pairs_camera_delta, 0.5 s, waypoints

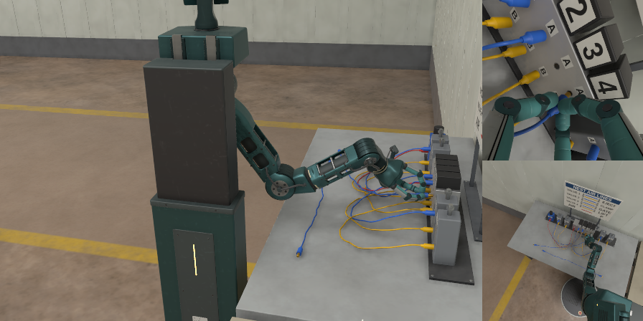R 544 93 1625, 86 50 11, 14 -3 -99, 5, tips 0 -15 151, 3 1 145, -13 7 152. Base. Camera 874, -4 -91 -40

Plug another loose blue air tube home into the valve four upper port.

position x=+10 y=+1 z=-3 grip=-5 thumb thumb_x=+0 thumb_y=+13 thumb_z=-7 index index_x=-3 index_y=-2 index_z=-1 middle middle_x=+17 middle_y=-10 middle_z=-10
